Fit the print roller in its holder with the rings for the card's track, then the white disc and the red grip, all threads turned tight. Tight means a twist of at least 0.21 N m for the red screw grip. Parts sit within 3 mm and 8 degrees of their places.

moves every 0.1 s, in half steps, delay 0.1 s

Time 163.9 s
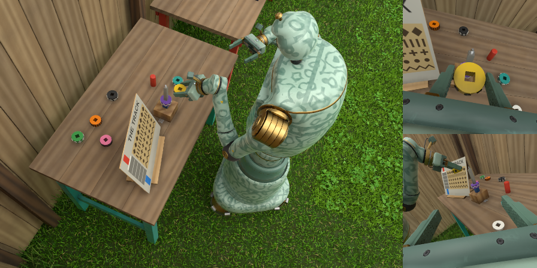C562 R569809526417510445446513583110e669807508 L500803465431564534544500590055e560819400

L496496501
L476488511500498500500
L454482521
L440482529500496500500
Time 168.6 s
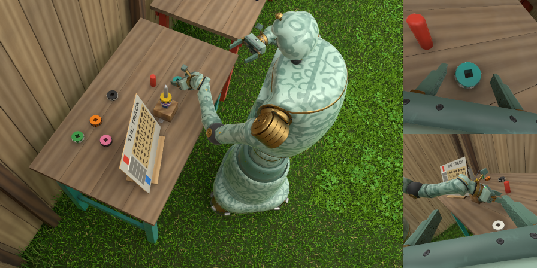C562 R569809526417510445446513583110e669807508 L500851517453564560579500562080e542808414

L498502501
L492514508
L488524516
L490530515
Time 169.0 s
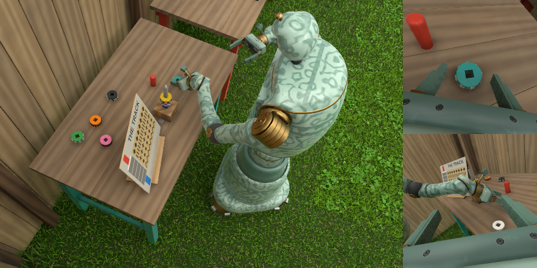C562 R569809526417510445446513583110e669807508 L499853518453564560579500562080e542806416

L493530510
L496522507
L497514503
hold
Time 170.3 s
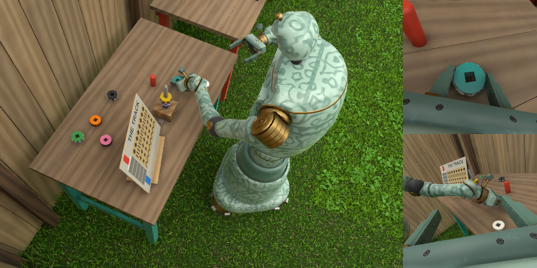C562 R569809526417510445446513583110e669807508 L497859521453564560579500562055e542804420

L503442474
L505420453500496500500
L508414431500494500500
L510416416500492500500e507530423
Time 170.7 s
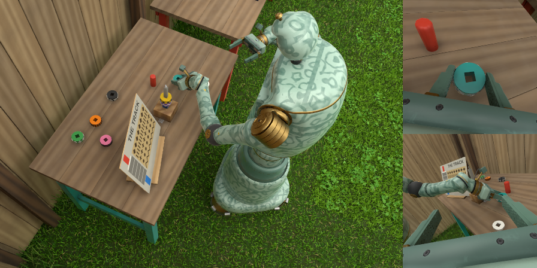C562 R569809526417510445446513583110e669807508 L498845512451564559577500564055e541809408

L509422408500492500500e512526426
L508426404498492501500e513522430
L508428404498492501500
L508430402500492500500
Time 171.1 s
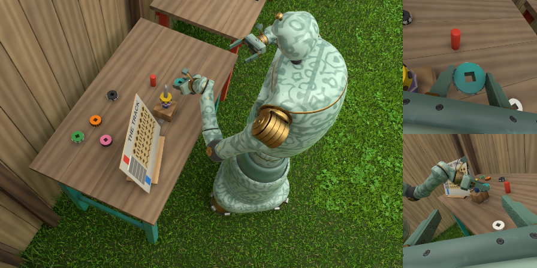C562 R569809526417510445446513583110e669807508 L501829492448565556574500568055e543814393

L507432400500492500500
L505430399498490501500
L501430402498490501500
L496430412500490500500e509502466
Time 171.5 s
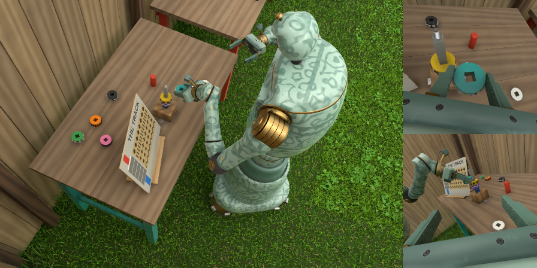C562 R569809526417510445446513583110e669807508 L502815472445564553569500572055e545815381

L490434426500492500500e503500482
L479444456498494501500
L472458483498494501500
L481474497
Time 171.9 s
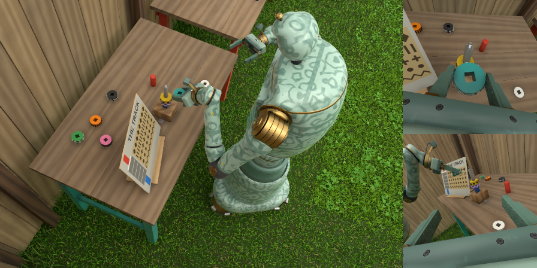C562 R569809526417510445446513583110e669807508 L498804462443565550566500575055e544815380

hold
hold
L500498500
L497498503
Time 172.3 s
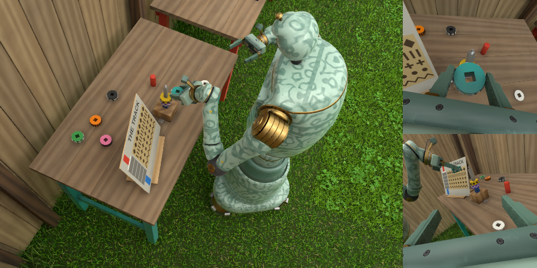C562 R569809526417510445446513583110e669807508 L497803462442565550566500576055e543814381

L480488516
L463480531500502500500
L450480545
L448488546500504500500e465478537
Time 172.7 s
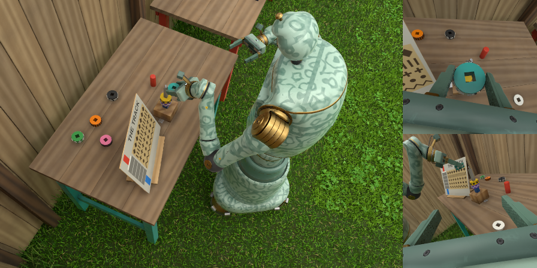C562 R569809526417510445446513583110e669807508 L492800467443565550566500575055e540813385

L460498536
L475506522
L488512510
L495518504
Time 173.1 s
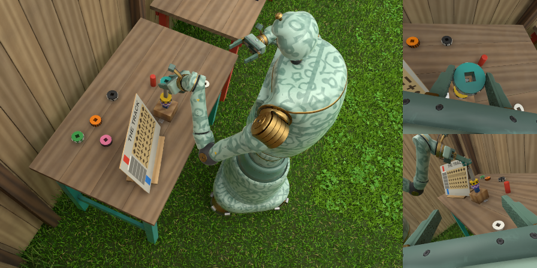C562 R569809526417510445446513583110e669807508 L484800473443565551567500574055e534809390

L500524500
L502528499
L502530499
L500532500
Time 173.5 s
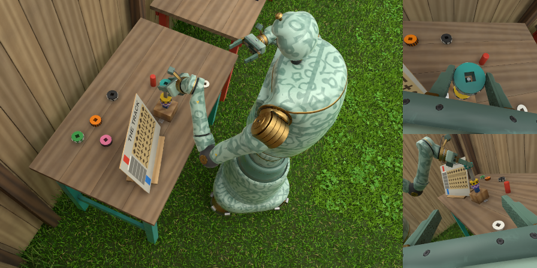C562 R569809526417510445446513583110e669807508 L484806474443565551567500574055e535810388

L500544500
L501558498e519512478
L502564499e523512477
L502562499e519510480
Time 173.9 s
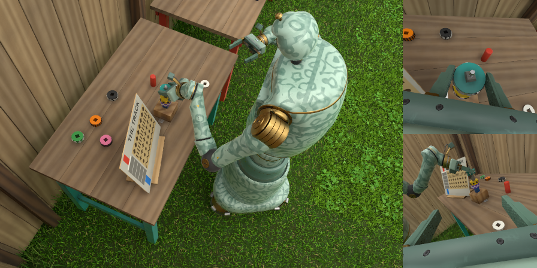C562 R569809526417510445446513583110e669807508 L484817474443565551567500574055e538812384

L502544499
L501524498
L500510500
L500504500500500500526
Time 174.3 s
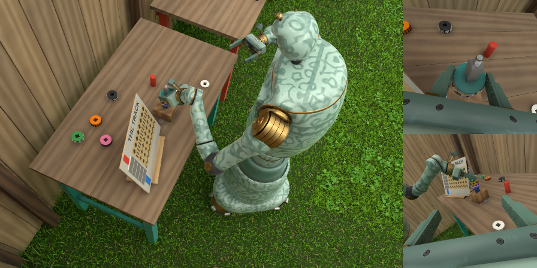C562 R569809526417510445446513583110e669807508 L484824473443565551567500574055e540812382

hold
L502500499
hold
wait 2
Re506496507
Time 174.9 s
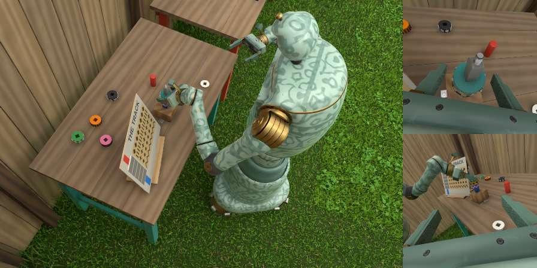C562 R569809526417510445446513583110e669807508 L484824474443565551567500574081e540813381

Re515486517
R500500500500500500470e522478525
R493504496505502495500e517480522 L511486487
R483510490510506485500 L525472470
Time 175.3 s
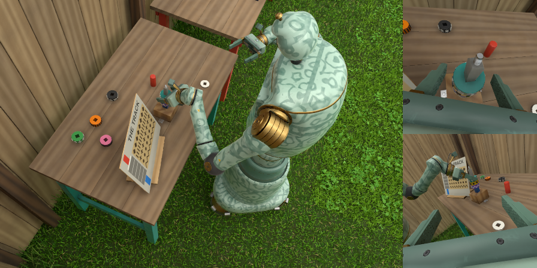C562 R568810526417512445446512583081e672804512 L485823473443565551567500574081e540813381

R470514483517510479500 L533468447
R459520480520512476500 L534474428502498501500
R450526479525516476500 L525490412e529498413
R445528480528520482500 L515508400502498501500e532488393
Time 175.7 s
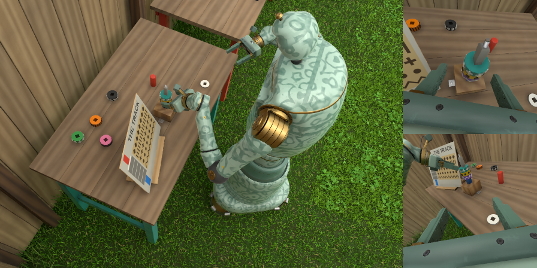C562 R560814522417532455455509589080e671804515 L491818459442564551566500575081e545813368

R441530483530524489500 L508520396503498503500e533474383
R438532486531526500500 L504524395e535460380
R440530492527526509500 L506518411501498502500
R441528498525526516500 L507510429501498502500
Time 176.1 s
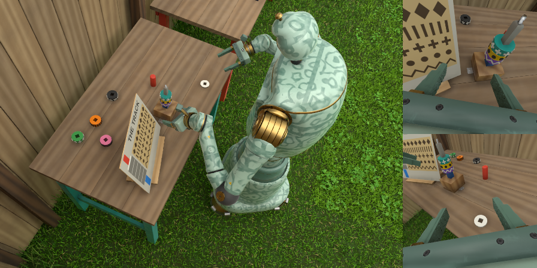C562 R548821519411540478472490595080e664810508 L493823438441562551566500576081e552806345

R447528504521526523500 L505504459
R453526509518524526500 L503502482
R454526515514524529500
R457524518511522532500 L500500500
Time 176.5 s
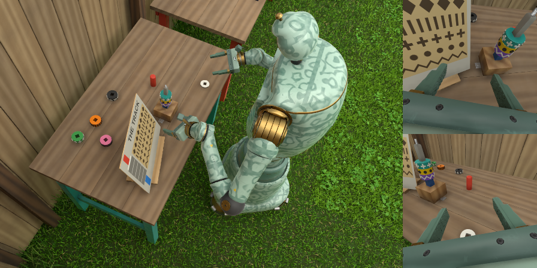C562 R538826520404528496489475596080e659814497 L494823433440562551565500576081e554802339

R462520521508520529500
R469516523503520524500
R471514523500518521500
R470520535497520519500e474488644
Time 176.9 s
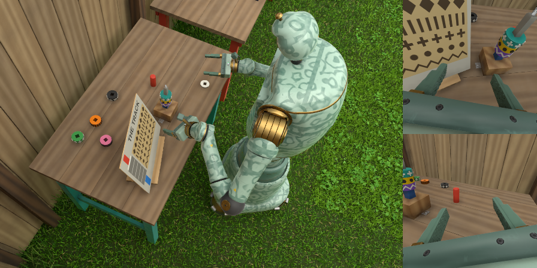C562 R529829525401506512510471595080e655815506 L493823433440562551565500576081e554802339

R465522552492524523500
R455514562485526521500
R448508567479526512500
R454504559475520501500
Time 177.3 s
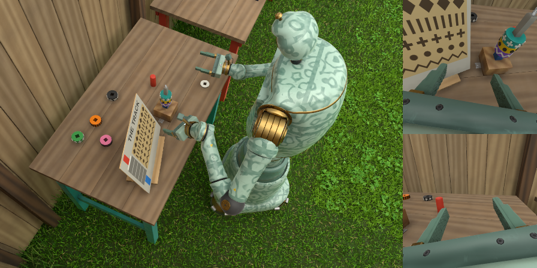C562 R520833537405495529530483594080e643817518 L493823433440562551565500576081e553802339

R465502545479514493500
R474500534483508490500e468516453
R477498527483506490500e471508479
R472496527482504488500e477492550
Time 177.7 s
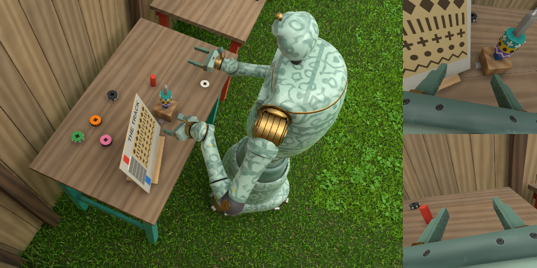C562 R514833545407505537536494593080e635820510 L493823433440562551565500576081e554802339

R468500526480502481500e475474609
R466504528480502472500e465460628
R465504524478500467500e455454614
R465500516479498462500e447450598
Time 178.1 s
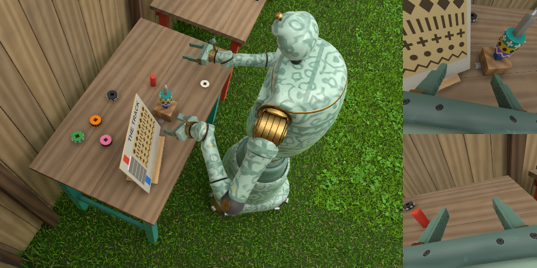C562 R506832551410525536538501593080e628814532 L493823433440562551565500576081e554802339

R464498512481496462500
R465498508483494461500
R468496503487492462500
R470494498490490463500
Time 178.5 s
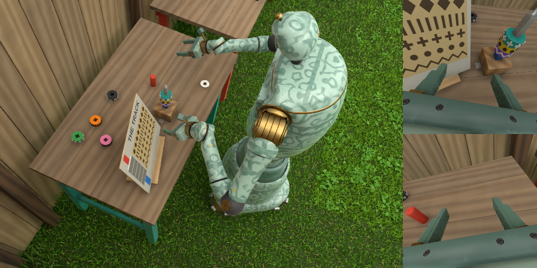C562 R499832553419551529535502594080e615804546 L493823433440562551565500576081e554802339

R474496497494492471500
R482496497496494480500
R493498496497496490500
hold
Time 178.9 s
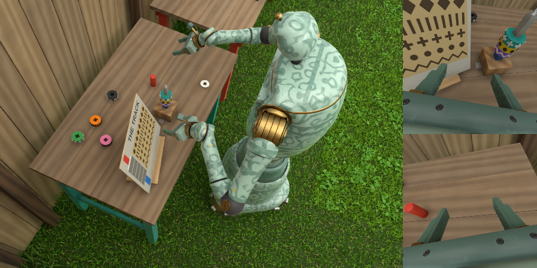C562 R495831552427564524531499595080e607799550 L493823433440562551565500576081e554802339

hold
R500498500
B501499504
B504497514
B507493526
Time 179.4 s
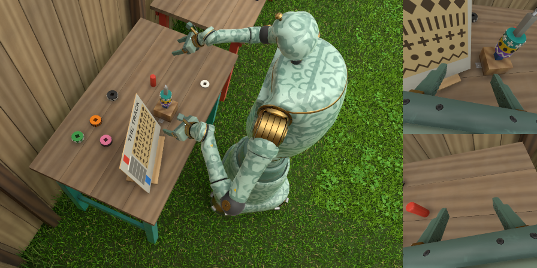C562 R494831552427564523530500595080e606799550 L493823432440562551564500576081e554802339

B511490538
B514488548
B517486557
B519484566
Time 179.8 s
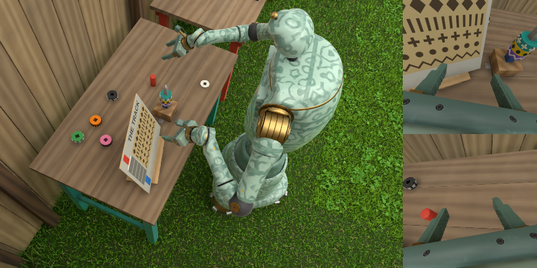C562 R475831540424564513516500599080e586799554 L491823422433562542553500585081e564802337

B521482573
B522481577
B523481580
B524481582
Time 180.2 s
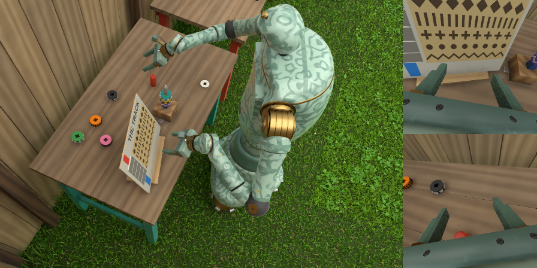C562 R449831517423564496494500600080e555799555 L491823405426562526533500594081e581802339

B524481582
B523481579
B522482575
B520483569
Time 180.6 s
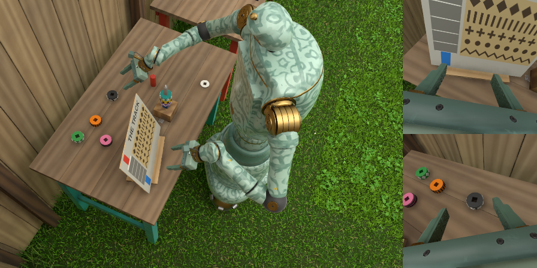C562 R428831487426564478472500596080e522799548 L495823388422562509511500599081e597802344

B518485561
B515487552
B512490542
B509492531
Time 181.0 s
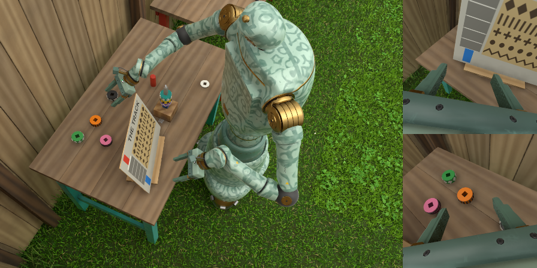C562 R418831465431564467457500590080e501799539 L499823377421562496495500600081e608802349

B506495519
hold
hold
hold
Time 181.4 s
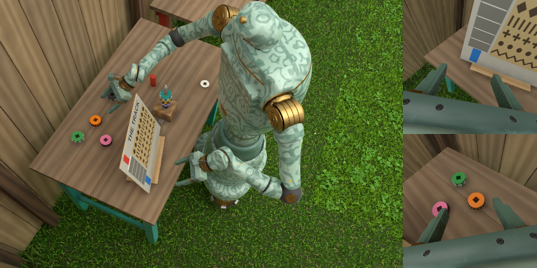C562 R416831459432564465454500589080e497799537 L500823374422562494492500600081e610802351

hold
hold
R487522495
R471546490
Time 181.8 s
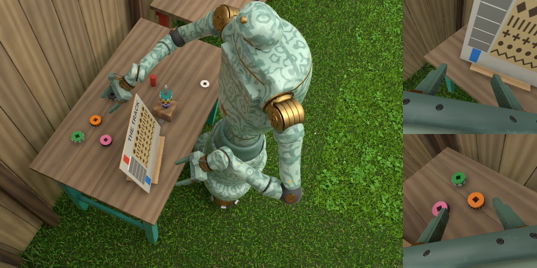C562 R416832459432564465454500589080e497799536 L500823374422562494492500600081e610802351

R459568484
R455576482500502500500
R463570484
R473552487
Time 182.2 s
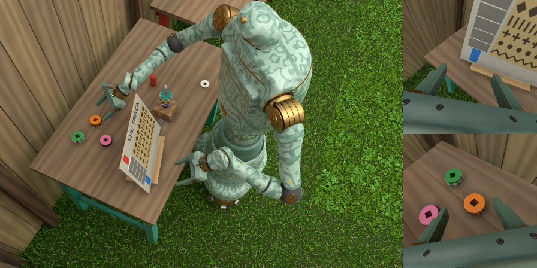C562 R407847456432564465455500589080e495800526 L500823374422562494492500600081e610802351

R486526492
hold
R500500500
hold
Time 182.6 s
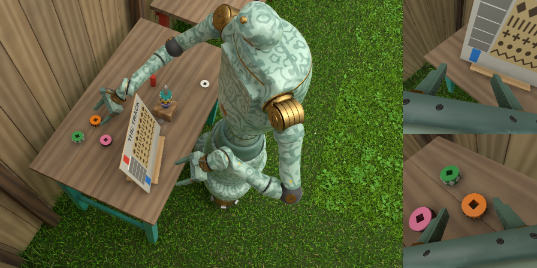C562 R405851455432564465455500589080e494800523 L500823374422562494492500600081e610802351

hold
R486512497
R472526493500498500500
R470532492
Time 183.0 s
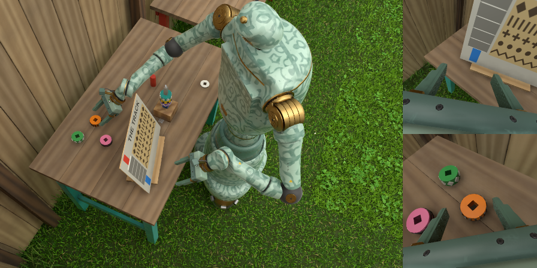C562 R402854454432564465454500589080e492799520 L500823374422562493492500600081e610802351

R480530495
R489522499
R496514500
hold
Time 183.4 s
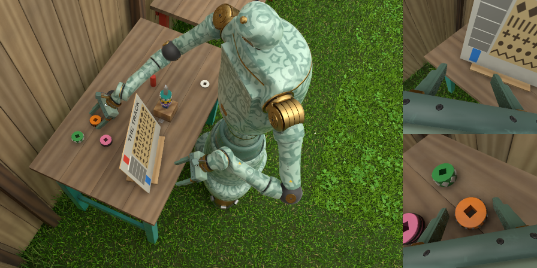C562 R399859454432564465454500589080e491798514 L500823374422562494492500600081e610802351

hold
hold
R500500500500500500461
hold
hold
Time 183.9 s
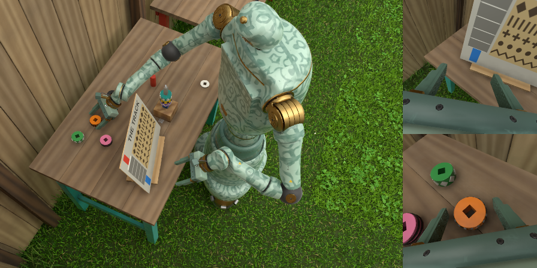C562 R399859453432564465454500589063e490798514 L500823374422562494492500600081e610802351

hold
hold
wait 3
R503472502500498500500
R508444502500496500500
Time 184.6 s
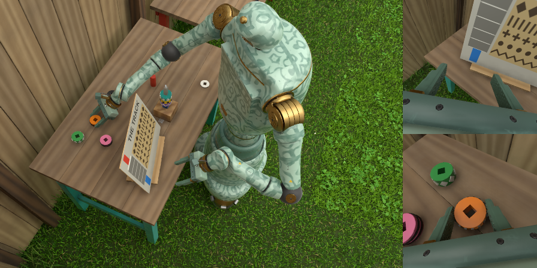C562 R399859453432564465454500589055e490798514 L500823374422562494492500600081e610802351

R520422509500488500500e498490565
R534412512500478500500e498480581
R547410518500470500500
R557414521498466499500
